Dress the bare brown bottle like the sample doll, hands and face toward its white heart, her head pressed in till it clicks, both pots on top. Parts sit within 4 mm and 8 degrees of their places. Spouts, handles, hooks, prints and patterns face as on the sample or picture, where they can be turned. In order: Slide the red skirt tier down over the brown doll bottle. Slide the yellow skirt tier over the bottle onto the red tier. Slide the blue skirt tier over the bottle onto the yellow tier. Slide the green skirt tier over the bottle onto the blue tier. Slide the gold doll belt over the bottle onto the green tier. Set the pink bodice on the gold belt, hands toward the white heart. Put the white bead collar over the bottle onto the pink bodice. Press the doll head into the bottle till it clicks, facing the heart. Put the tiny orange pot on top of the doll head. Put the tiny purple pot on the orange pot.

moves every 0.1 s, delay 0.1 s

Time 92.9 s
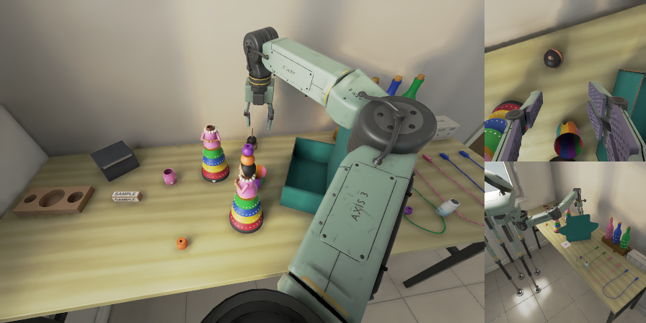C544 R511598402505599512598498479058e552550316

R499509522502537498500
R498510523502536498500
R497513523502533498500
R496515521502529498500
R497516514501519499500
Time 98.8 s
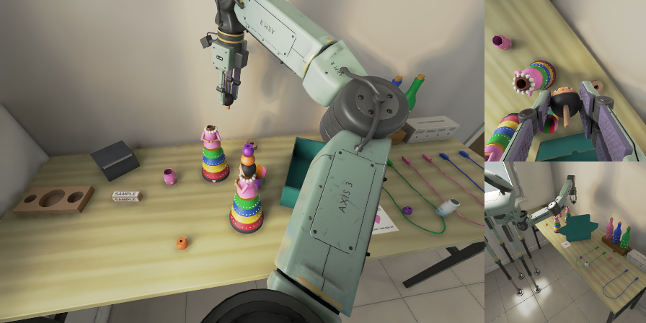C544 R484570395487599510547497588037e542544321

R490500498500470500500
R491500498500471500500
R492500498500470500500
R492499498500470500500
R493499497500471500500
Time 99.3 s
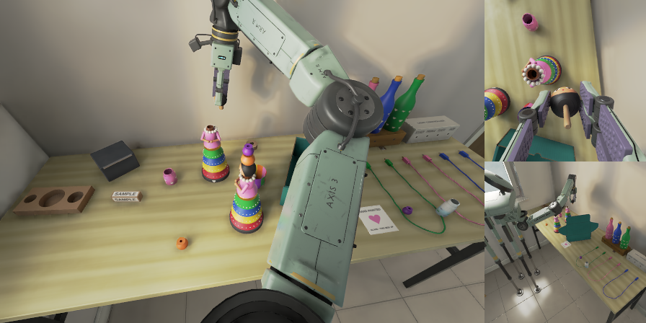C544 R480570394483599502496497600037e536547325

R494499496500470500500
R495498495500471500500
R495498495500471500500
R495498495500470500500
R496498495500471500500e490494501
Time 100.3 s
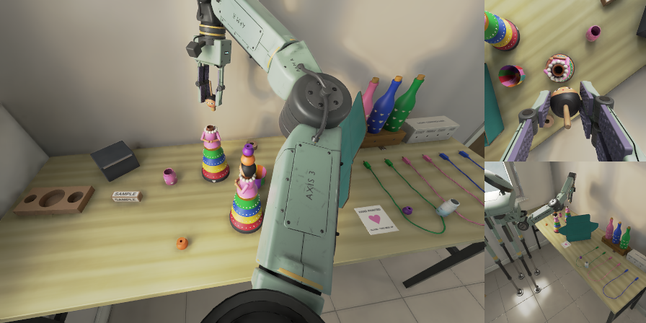C544 R475569389490599486411497545037e526545328

R499509496500483500500
R499510498500490500500
R500507499
R500503500500499500500
hold
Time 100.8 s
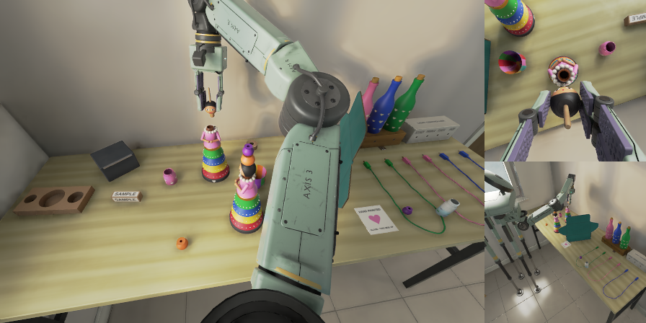C544 R474573387494598483402498519037e526545328

hold
R499500493
R497501487
R497504482
R497507482500499501500
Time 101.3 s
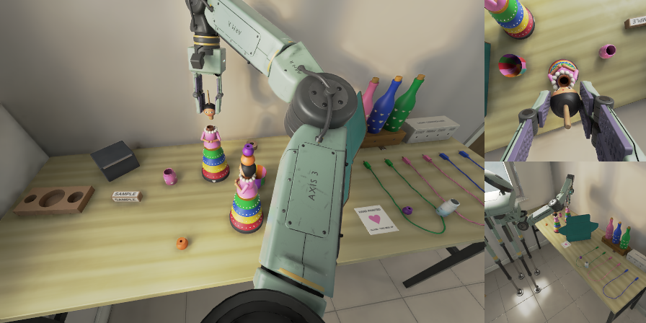C544 R473573383495599484402498519037e528545327

R498510488
R499510496
R500510500
R500510500
R500510500
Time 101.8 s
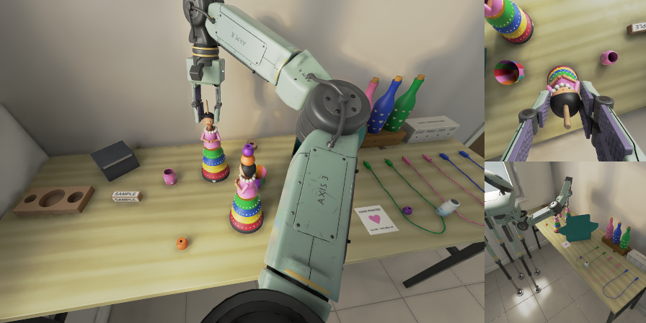C544 R473578379494598483402497518037e534548326

R500511500
R500511500
R500511500
hold
R500510501
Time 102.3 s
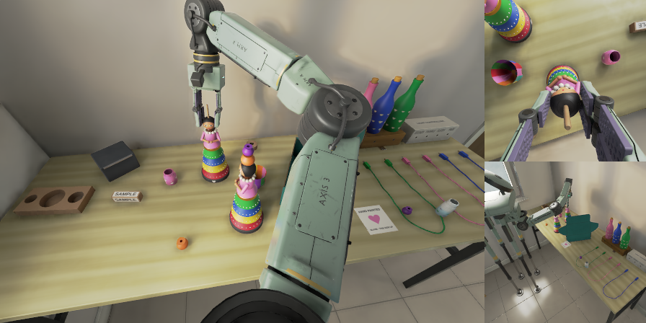C544 R472581379494599484402497518037e535550327

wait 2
R500505501
R500501501499500499519
hold
R500500500
hold
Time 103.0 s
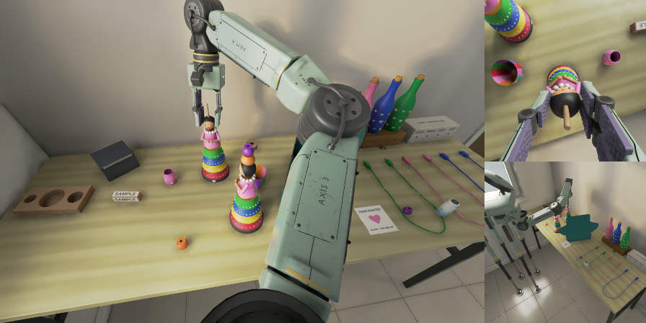C544 R472582379494598483402497518041e534549326

hold
hold
R500499501
R500494502
R500487503501500500500
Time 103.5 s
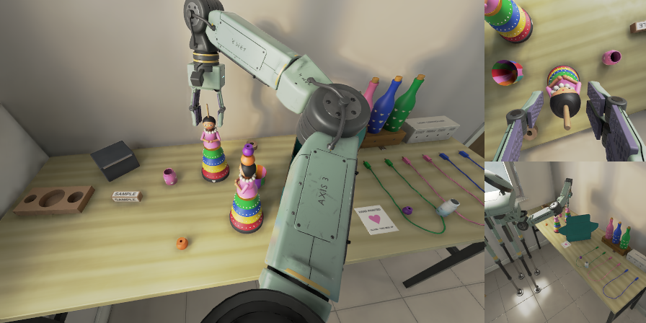C544 R472581379494598483402497518056e534549327

R501475505503500500500
R501464506505501499500
R499459503505503499500
R495462495505507499500
R490481481504512499500
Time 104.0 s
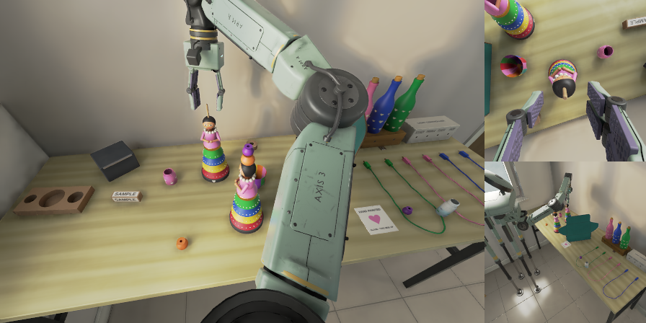C544 R473567381495599489402497520056e530542325

R486500468502516499487e518490487
R484514461500518500500e524495486
R484519459500519501500
R485524459499519501500
R486528460499519501500e520508494
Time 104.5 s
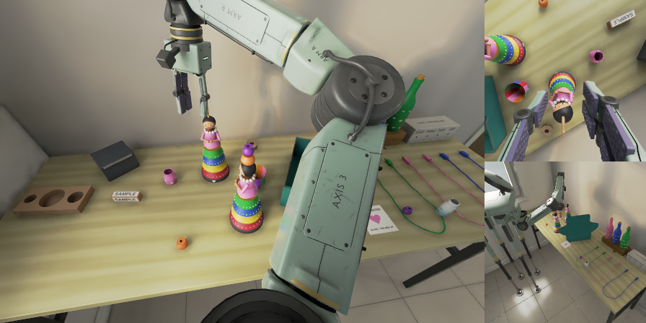C544 R466567366494600495411497546043e538537319

R487533460499519501500e519515498
R489536460499519501500e518516498
R491538461499519501500e517522501
R494539463499519501500e516520500
R495539462499519501500e515512496
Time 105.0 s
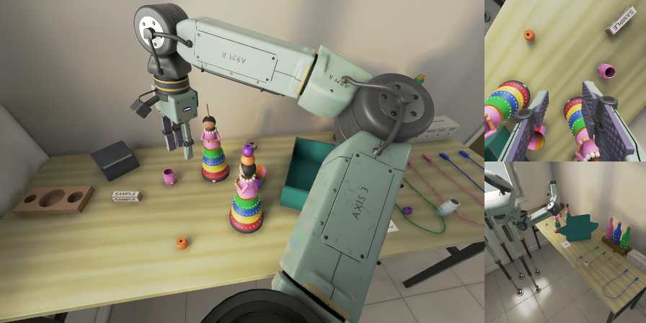C544 R459583346491600497432496573043e547543317

R497536462499518501500e514514497
R497531462499518502500e512519500
R497529463498519503500e511515498
R497528462499519503500e510504494
R498529463499518503500
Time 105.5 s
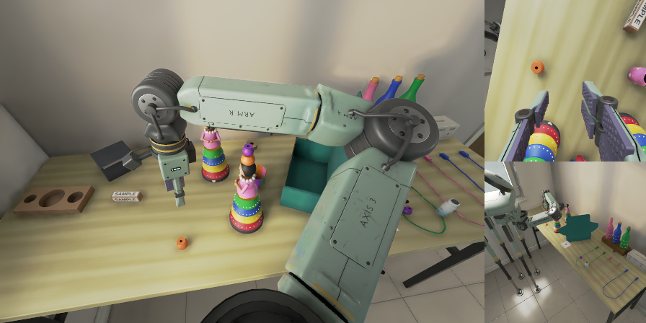C544 R457601326488599500460495592043e554551315

R498532469499515502500
R498533477499511502500
R499527486499506501500
R500518494499503501500
R500509499
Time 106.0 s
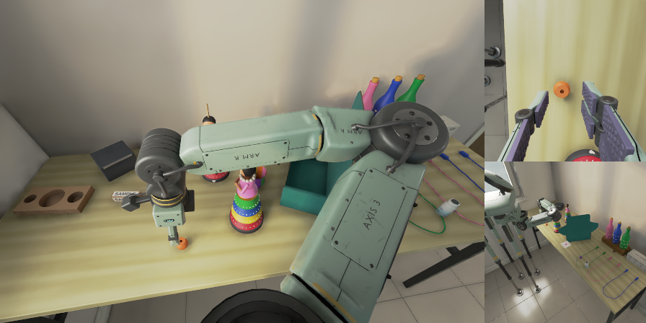C544 R456617312485599502483495598043e556551314

hold
hold
hold
R500506500
R500513500
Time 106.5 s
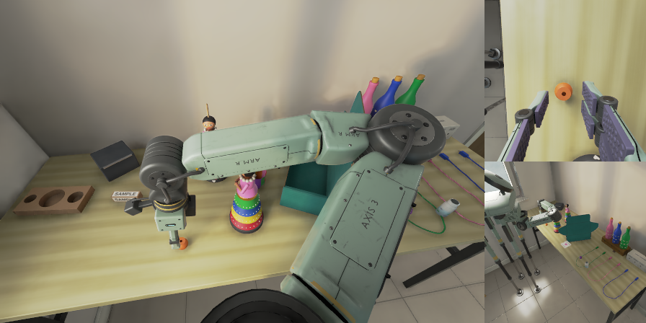C544 R456619311484599502484495599043e556552314

R500521500
R500526500
R500524500
R500517499
R500508500
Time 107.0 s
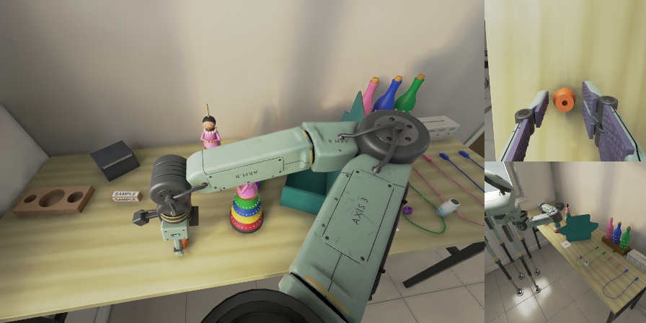C544 R456631311484599502484496599043e555556317

R500502500
hold
R500500500500500500480
R500500500
hold
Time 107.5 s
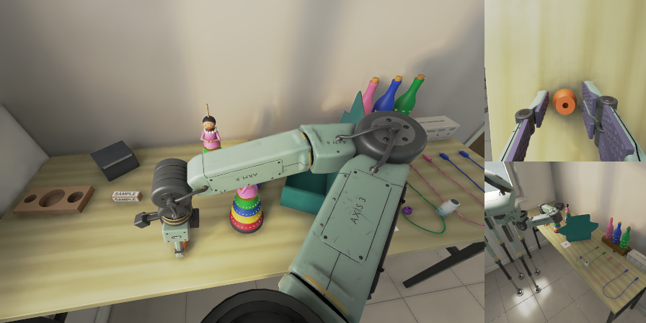C544 R456632311484599502484496599040e555556317

hold
hold
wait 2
R500500500500500500490
hold
hold
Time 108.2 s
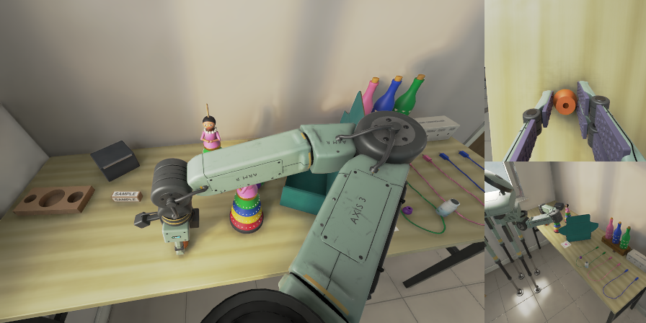C544 R456632311484599502484496599030e555556317

hold
hold
R500493500
R500485501
R503472506500503500500
R506462511500507500500
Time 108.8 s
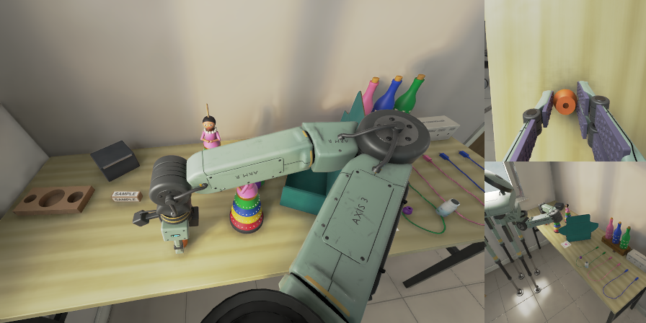C544 R456629311484599502484495599030e555555316

R509456519500513500500
R512455527500517500500e510486484
R514458531500519500500e510501491
R514463530500520500500e507501494
R515463531500521500500e504492491
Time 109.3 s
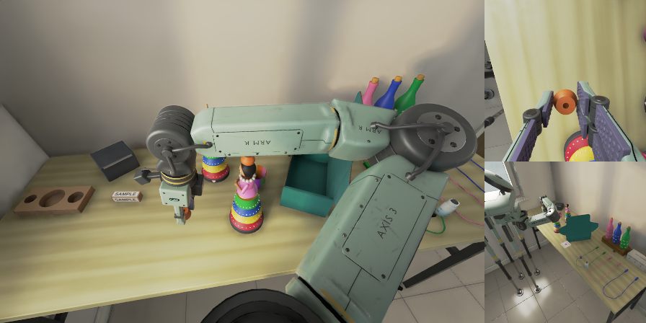C544 R461608322485599506507495600030e560550309

R515463530500521499500e501492495
R515463529500520499500e499497499
R514464528500520500500e497492498
R513463528500520500500
R512462527501520500500
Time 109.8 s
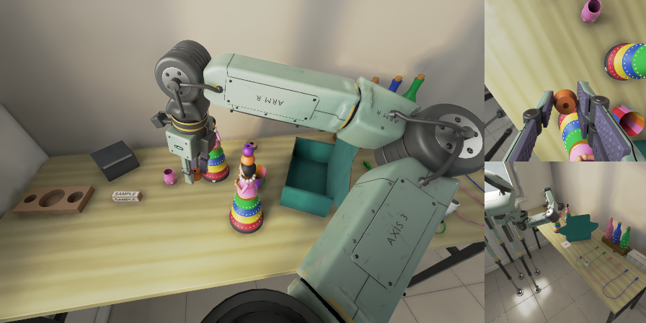C544 R469588337488599510542496591030e561547307

R511463529501520499500e489489504
R510464531500520499500e486492508
R507466533500520500500e483486506
R504466536500520500500
R501470538501519500500
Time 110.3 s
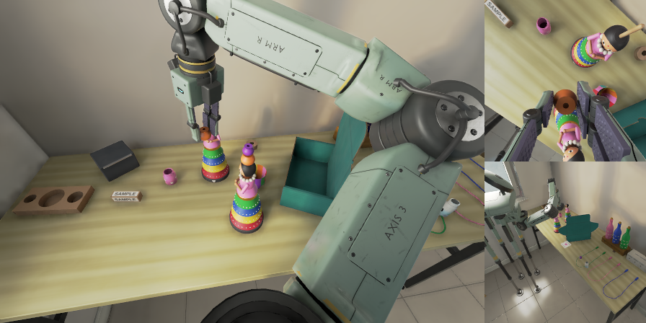C544 R474569353492599513572496570030e556539307

R500473541501520499500e472491516
R499482540501519499500e472499520
R498492537501517500500
R498502526501511500500
R499509513501505500500
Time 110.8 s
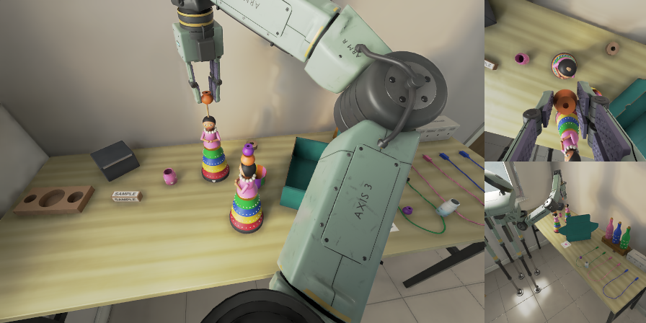C544 R475557372498599515591496542030e542534314

R499509505
hold
hold
hold
R498501505
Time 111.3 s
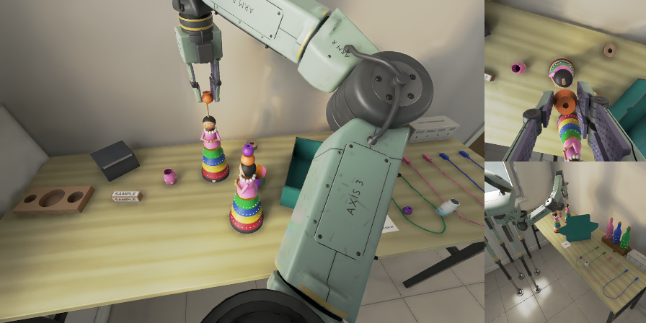C544 R474560376498599516593496538030e541535315

R496502509
R495504511
R495507509
R498508505
R499509502
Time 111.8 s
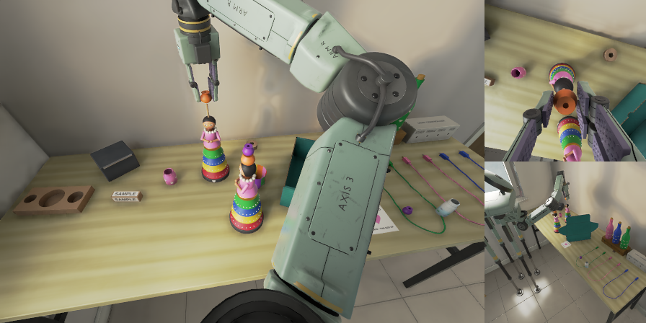C544 R472562380498599515593496538030e538536318

R500511500
R500513500
R500517500
R500519500
R500518500
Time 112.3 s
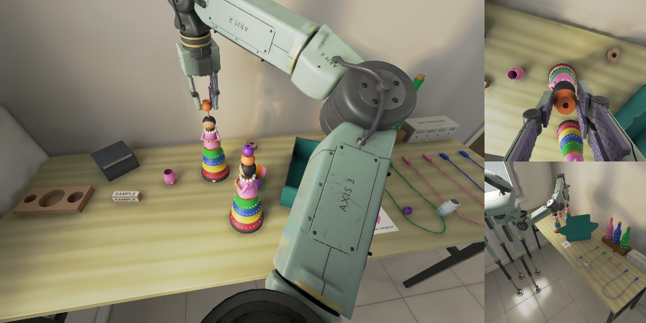C544 R472569380498599516592496538030e540538318

R500514500
R500508499
hold
R500500500
hold
R500500500500500500513
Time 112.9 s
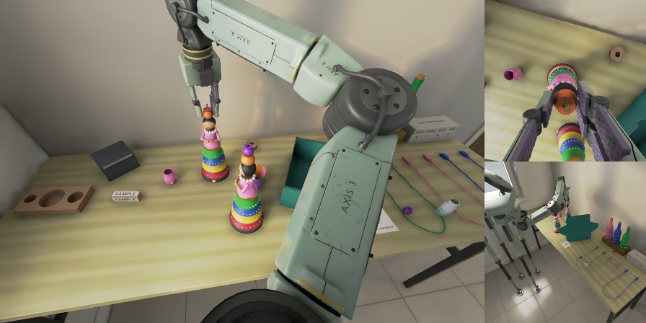C544 R472574380498599516593496538030e542541319

hold
hold
hold
R500499500
R501494498
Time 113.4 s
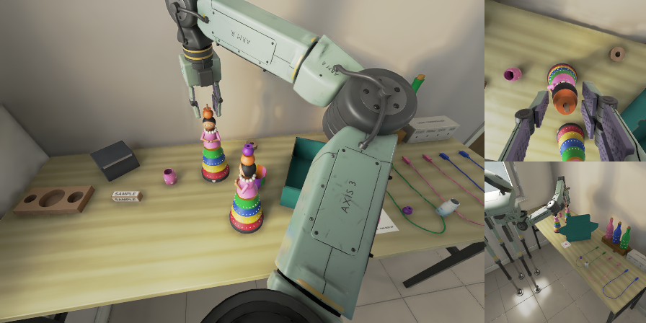C544 R472574380498599516593496538043e542541319

R503487494
R506474488
R511463482
R523462479501497500500
R536468479501494500500
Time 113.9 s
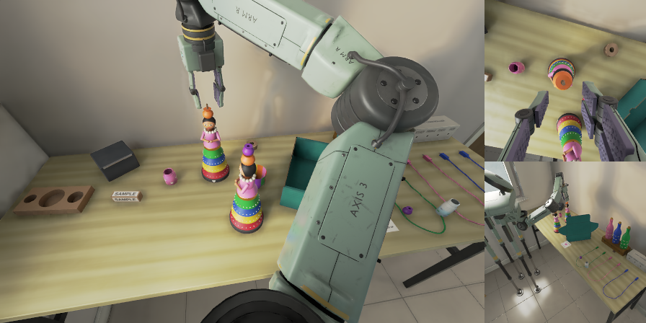C544 R476562374498599516592496538043e543536315

R548477481502491500500
R553485483502489500493
R556492485502488500500e538516475
R556494487502488500500
R557496488502487500500
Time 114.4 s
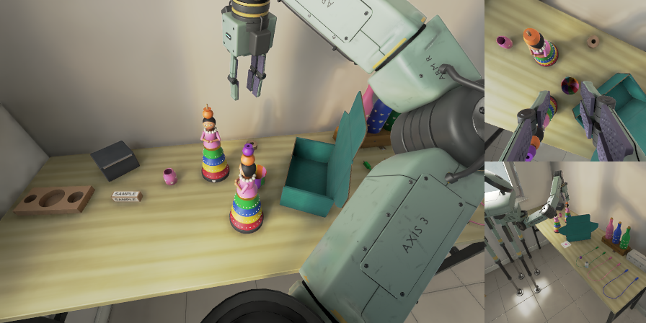C544 R501552365494598520584494554037e560537302

R559495488503487501500e531510464
R557494488503487501500e527506462
R556491488503487501500e522501460
R554490488503486502500e518503465
R556490487503486502500e514500466
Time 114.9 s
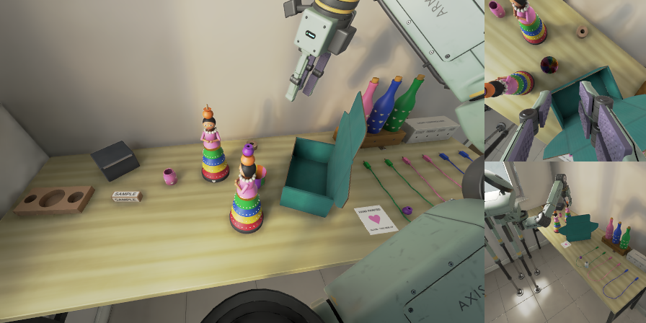C544 R531549359487596524569492572036e575543284

R555491486503485502500e512503471
R556493486503484502500e509501472
R556498486503484503500e508504476
R554504487503484503500e507504479
R554512487503484502500e506504480
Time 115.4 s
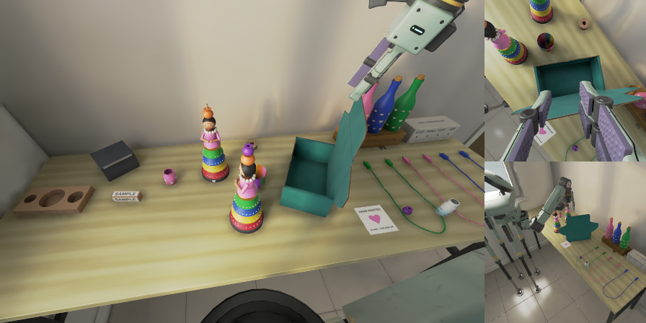C544 R560545351475594524547491588036e581544268

R552519487502485502500e506506484
R549526488502485502500e506509488
R547531489502485502500e505508490
R544536490501486502500e503508491
R542538491501488502500e504511497
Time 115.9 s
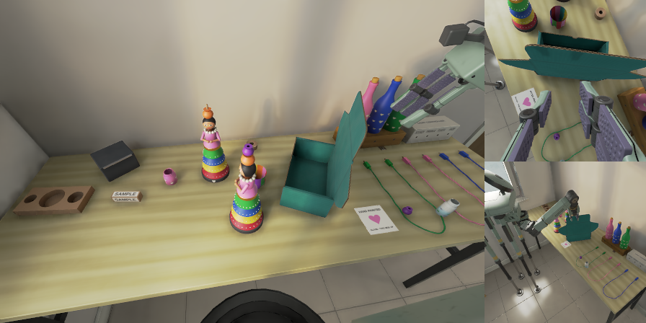C544 R586558345464591519522488597036e585548260

R540541491501488501500e504511499
R538543492501488501500e504512503
R537545492501489501500e503510505
R534545493501490501500e503512509
R532547493501490501500e502512511
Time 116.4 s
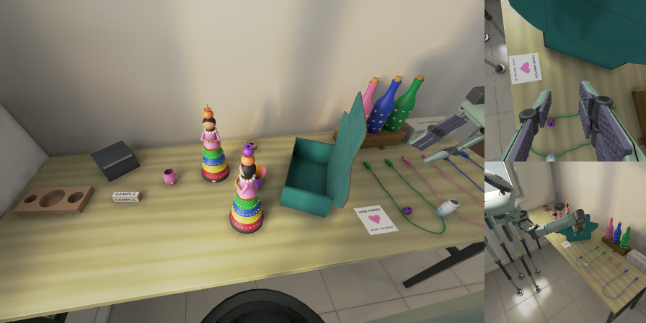C544 R607580340457590512502487599036e587554260

R530549494500490501500e501516515
R528551494500491500500
R526553495500492500500
R520551496500494500500
R514546497500496500500
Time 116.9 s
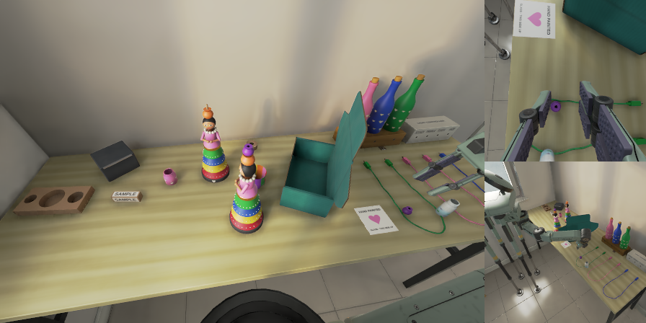C544 R621606337453588506486486598036e588564268

R508533499500497499500
R504522500
R501510501
hold
hold
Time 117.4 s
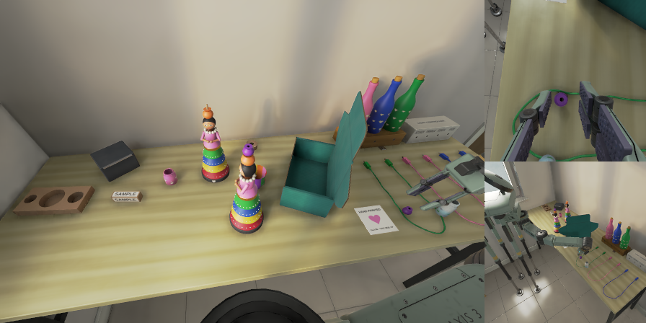C544 R624619337454588504483486598036e588572272

hold
R500506500
R500513500
R500522500
R500526500
R500523499
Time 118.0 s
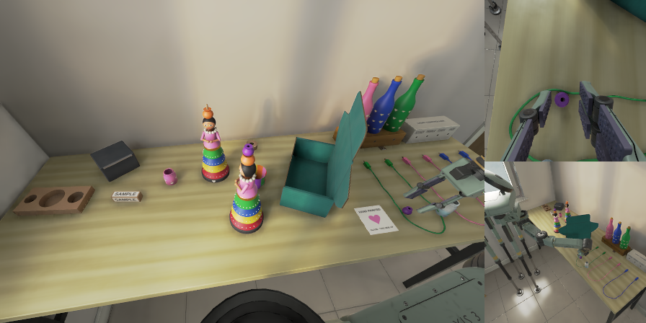C544 R624624337454589504483486598036e588575271

R500517500
R500508500
R500503500
hold
R500500500501500500479
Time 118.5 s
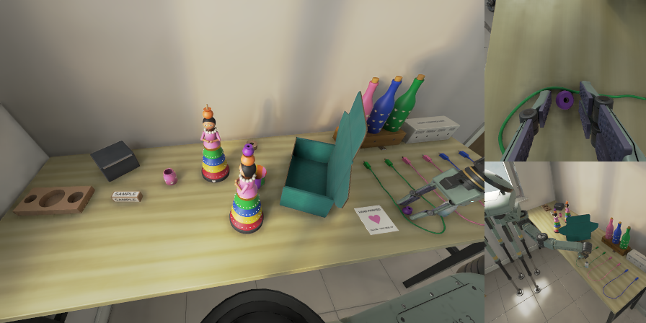C544 R624632337454589504483487598036e589578270

R500500500
hold
hold
hold
hold
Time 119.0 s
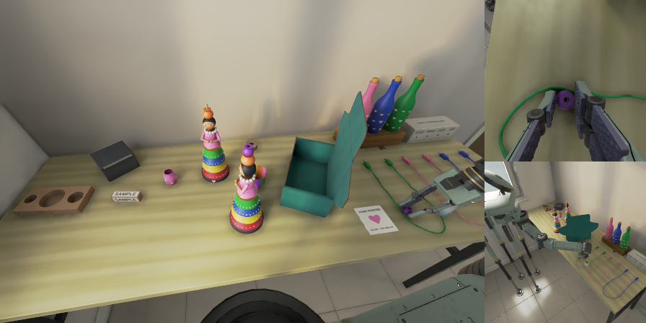C544 R624632337454589505483486597023e589579270

hold
R500500500500500500490
hold
hold
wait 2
R500493500
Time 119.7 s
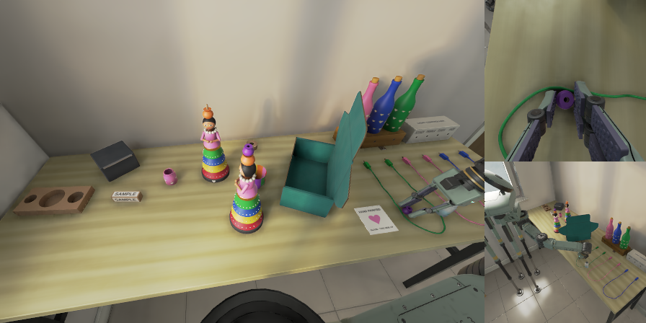C544 R624632337454589505483486597023e589579270

R500485500
R499471500500501500500
R496460501
R491450501499502501500
R485448502499503501500
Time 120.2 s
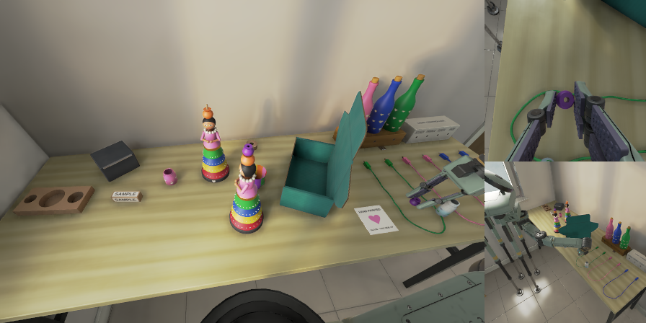C544 R623618337454589505484486598023e589573269

R480447503500504501500
R477447503500505501500
R475449503500505502500e496475487
R472451504500506502500e496474488
R470452504500506501500e495475488
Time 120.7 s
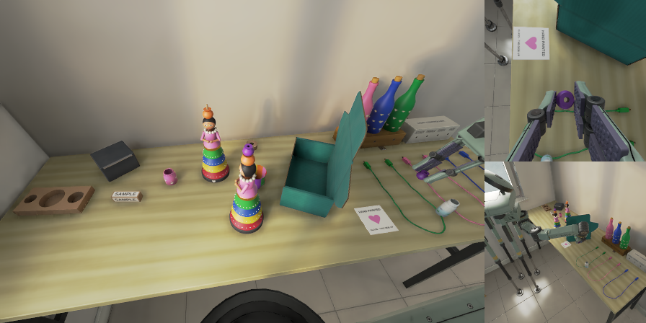C544 R612591338453588509492486599023e588560264

R468453505500506501500e494477489
R466455505500506502500e494478491
R464456506500507502500
R462458507500507502500
R461460507500507501500
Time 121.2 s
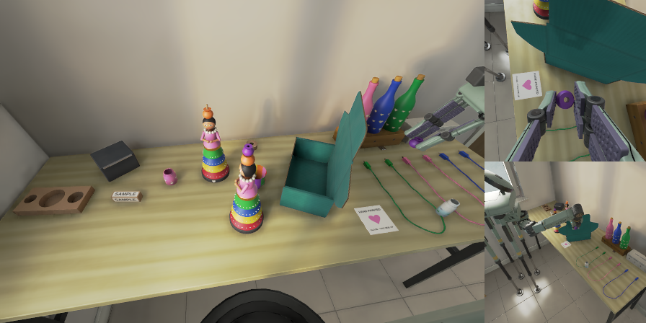C544 R594567341454588514504486599023e585547258

R459463508500506501500
R456467508501506501500
R452471509501506502500e496491498
R451476510500506501500e499498503
R449483513500505501500e499500507
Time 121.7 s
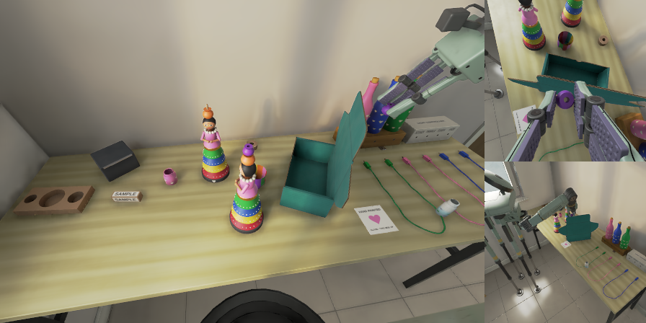C544 R571549345455587520516486598023e581538255

R448490513500504500500e498498508
R446497514500503500500e500504512
R444502516500503500500e502509519
R447506517500503500500e501509522
R448508517500502500500e500510525
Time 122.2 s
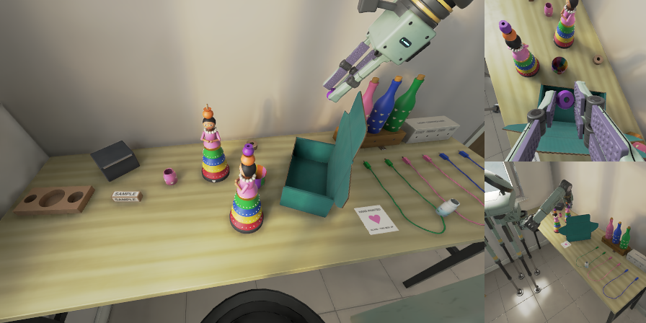C544 R543547353457587522523486596023e580539261

R447509517500502500500e497508528
R447509518500503500500e495508532
R448507519500503500500e491505534
R447505520500503500500e488504538
R448504520501504499500e484501538
